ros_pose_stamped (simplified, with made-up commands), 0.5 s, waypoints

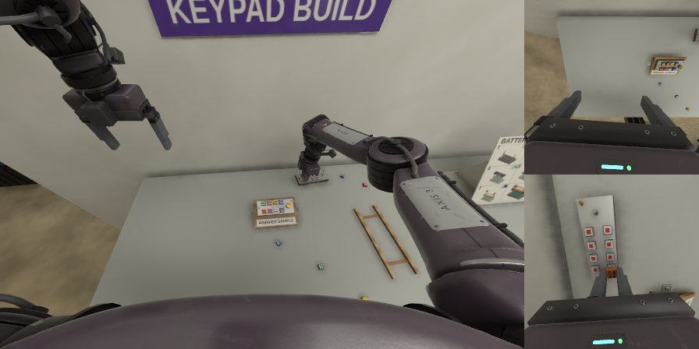R 631 -198 50, 0 0 -100, -98 -19 0, 17. L 432 276 431, 0 0 -100, 0 -100 0, 110. Base. Head 0 51. Camera 133 1 696, 62 0 -78, 0 -100 0
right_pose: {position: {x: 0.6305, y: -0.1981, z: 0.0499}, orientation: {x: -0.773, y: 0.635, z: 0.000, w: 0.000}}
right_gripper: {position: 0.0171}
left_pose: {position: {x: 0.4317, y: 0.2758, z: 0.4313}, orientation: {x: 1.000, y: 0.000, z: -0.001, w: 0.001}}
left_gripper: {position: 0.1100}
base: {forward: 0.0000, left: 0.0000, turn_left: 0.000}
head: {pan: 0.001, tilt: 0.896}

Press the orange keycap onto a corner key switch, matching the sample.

right_pose: {position: {x: 0.6302, y: -0.1991, z: 0.0415}, orientation: {x: -0.773, y: 0.635, z: 0.000, w: 0.000}}
right_gripper: {position: 0.0000}
left_pose: {position: {x: 0.4315, y: 0.2758, z: 0.4314}, orientation: {x: 1.000, y: 0.000, z: -0.001, w: 0.000}}
base: {forward: 0.0000, left: 0.0001, turn_left: 0.000}
